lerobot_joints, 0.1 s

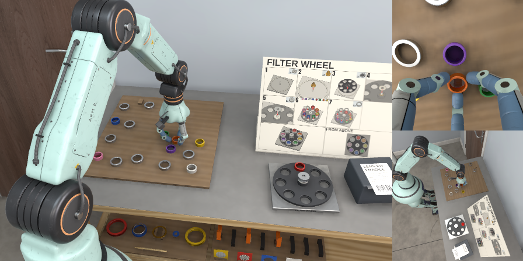R joints 21 35 98 4 40 -61, 468 -186 26, -1 0 -100, 80 60 -1, 30, tips 0 -22 147, 20 12 146, -20 12 147. Torso joints 281. Base. Camera -483 -313 829, 78 5 -63, 5 -100 -2
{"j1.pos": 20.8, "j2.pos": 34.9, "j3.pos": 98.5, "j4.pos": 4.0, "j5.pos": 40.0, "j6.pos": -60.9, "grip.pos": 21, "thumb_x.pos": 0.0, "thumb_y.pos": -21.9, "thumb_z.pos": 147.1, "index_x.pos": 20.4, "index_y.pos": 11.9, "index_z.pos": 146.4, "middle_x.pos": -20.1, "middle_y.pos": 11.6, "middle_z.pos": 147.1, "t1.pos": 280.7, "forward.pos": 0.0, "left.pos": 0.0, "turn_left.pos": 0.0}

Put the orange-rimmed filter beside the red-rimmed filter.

{"j1.pos": 20.8, "j2.pos": 34.9, "j3.pos": 98.5, "j4.pos": 4.0, "j5.pos": 40.0, "j6.pos": -60.9, "grip.pos": 19, "thumb_x.pos": 0.0, "thumb_y.pos": -21.9, "thumb_z.pos": 146.9, "index_x.pos": 17.2, "index_y.pos": 10.3, "index_z.pos": 146.4, "middle_x.pos": -20.1, "middle_y.pos": 11.6, "middle_z.pos": 146.1, "t1.pos": 280.7, "forward.pos": -0.1, "left.pos": 0.0, "turn_left.pos": 0.0}
